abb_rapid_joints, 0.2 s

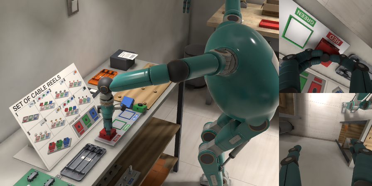R joints -61 99 115 97 110 -115 -75, 334 -508 275, 0 0 -100, 0 100 0, 126, tips 0 -75 146, 12 74 147, -12 74 147. L joints 124 93 -119 71 -65 71 106, 521 557 40, 0 0 -100, -34 94 0, 16, tips 0 17 128, 12 -14 129, -12 -17 130. Torso joints 375. Base. Camera 58 1808 1058, 21 -82 -53, -97 -25 0
T_ROB_R: MoveAbsJ [-60.7,98.6,115.2,97.0,110.1,-115.1,-75.4], vmax, fine, tool0;
T_ROB_R: g_MoveTo 126.1;
T_ROB_R: Set_thumb [0.0,-74.9,145.6];
T_ROB_R: Set_index [11.5,73.6,146.7];
T_ROB_R: Set_middle [-11.5,73.6,146.7];
T_ROB_L: MoveAbsJ [124.5,92.6,-118.7,71.0,-64.9,71.4,106.4], vmax, fine, tool0;
T_ROB_L: g_MoveTo 15.8;
T_ROB_L: Set_thumb [0.0,17.4,128.4];
T_ROB_L: Set_index [11.5,-14.0,129.2];
T_ROB_L: Set_middle [-11.5,-17.0,130.5];
Set_torso [374.6];
Set_base [0.0,0.0,0.0];

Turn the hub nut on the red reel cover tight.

T_ROB_L: MoveAbsJ [122.1,92.9,-115.5,71.0,-65.9,71.9,82.1], vmax, fine, tool0;
T_ROB_L: g_MoveTo 0.8;
T_ROB_L: Set_thumb [0.0,6.0,121.7];
T_ROB_L: Set_index [11.5,-5.8,125.4];
T_ROB_L: Set_middle [-11.5,-5.3,124.5];
Set_base [-0.1,-0.1,0.0];
